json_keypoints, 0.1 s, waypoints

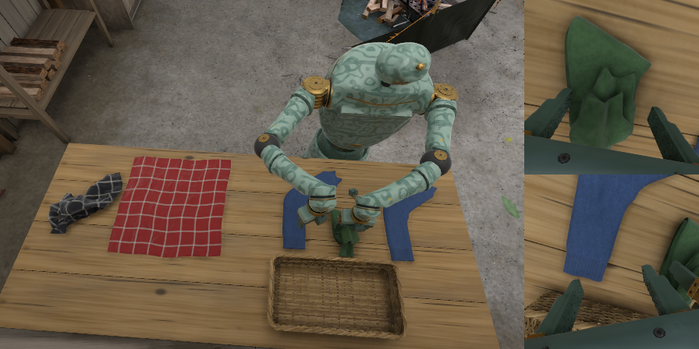R 616 -241 909, 0 -1 -100, -50 86 -1, 70. L 601 -80 826, 0 0 -100, 1 100 0, 90. Base. Camera 982 -398 1900, -48 -2 -88, -7 100 1
{"right": {"points": [616.1, -239.7, 1029.3, 639.1, -279.8, 909.7, 593.7, -201.6, 908.9]}, "left": {"points": [601.3, -80.1, 945.9, 601.8, -24.4, 826.0, 601.0, -134.9, 825.7]}, "base": [0.0, 0.0, 0.000]}

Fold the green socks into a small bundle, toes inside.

{"right": {"points": [615.2, -239.6, 1029.4, 638.6, -279.9, 909.9, 594.0, -201.3, 908.8]}, "left": {"points": [601.1, -80.1, 939.3, 601.7, -24.6, 819.5, 600.9, -135.0, 819.2]}, "base": [-0.1, 0.0, 0.000]}
